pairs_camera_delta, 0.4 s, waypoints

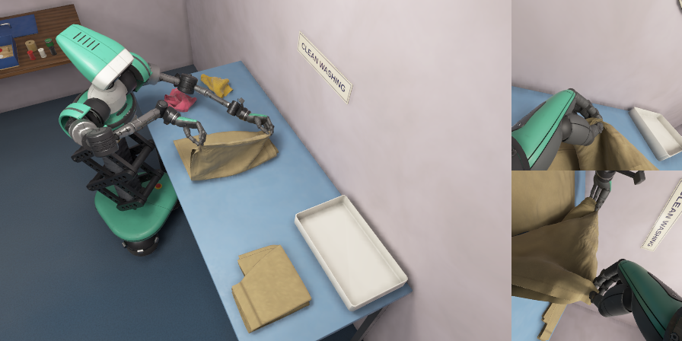R -254 -120 1723, 37 92 -14, 90 -32 29, 0, tips 18 46 121, 22 62 127, 4 59 126, -12 53 122, -27 55 110. L 63 -186 1936, 40 87 -30, -90 32 -29, 0, tips 15 -45 122, 18 -61 126, 3 -57 125, -13 -52 122, -28 -54 110. Base. Camera 2320, 2 -63 -77

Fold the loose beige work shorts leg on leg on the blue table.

R: position x=-11 y=-1 z=+32 rotation rx=-0.4 ry=+0.2 rz=-0.1 thumb thumb_x=+1 thumb_y=+23 thumb_z=-13 index index_x=-2 index_y=-23 index_z=-9 middle middle_x=+1 middle_y=-8 middle_z=-5 ring ring_x=+0 ring_y=+1 ring_z=+0 little little_x=+0 little_y=+0 little_z=+0 | L: position x=-4 y=-3 z=+12 rotation rx=+0.0 ry=-0.2 rz=-0.4 thumb thumb_x=+5 thumb_y=-28 thumb_z=-15 index index_x=+1 index_y=+22 index_z=-8 middle middle_x=+1 middle_y=+9 middle_z=-4 ring ring_x=+0 ring_y=+0 ring_z=+0 little little_x=+0 little_y=-1 little_z=+0 | base forward=+0 left=+0 turn_left=+0.0
